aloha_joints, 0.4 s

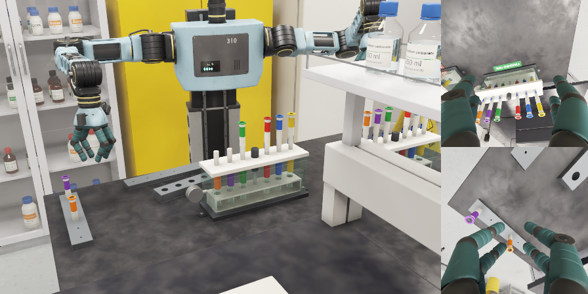R joints 100 79 -101 100 88 -82 -42, 472 -425 159, 12 -3 -99, 45 89 3, 28, tips 18 -22 131, 19 22 131, -19 21 131, -19 -21 131. L joints 126 107 -93 121 93 -107 -75, 340 461 293, 26 0 -97, 0 100 0, 112, tips 19 66 131, 19 -66 131, -19 -66 131, -19 66 131. Torso joints 687. Base. Camera 1608 -273 615, -91 16 -38, 18 98 -3
[2.194, 1.872, -1.627, 2.113, 1.631, -1.870, -1.316, 1.00, 0.019, 0.066, 0.131, 0.019, -0.066, 0.131, -0.019, -0.066, 0.131, -0.019, 0.066, 0.131, 1.745, 1.381, -1.760, 1.747, 1.529, -1.439, -0.728, 0.25, 0.018, -0.022, 0.131, 0.019, 0.022, 0.131, -0.019, 0.021, 0.131, -0.019, -0.021, 0.131, 0.687, 0.000, 0.000, 0.000]

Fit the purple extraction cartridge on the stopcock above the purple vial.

[2.194, 1.871, -1.628, 2.113, 1.630, -1.870, -1.316, 1.00, 0.019, 0.066, 0.131, 0.019, -0.066, 0.131, -0.019, -0.066, 0.131, -0.019, 0.066, 0.131, 1.653, 1.486, -1.768, 1.544, 1.549, -1.365, -0.985, 0.25, 0.018, -0.022, 0.131, 0.019, 0.022, 0.131, -0.019, 0.022, 0.131, -0.019, -0.021, 0.131, 0.687, 0.000, 0.000, 0.000]
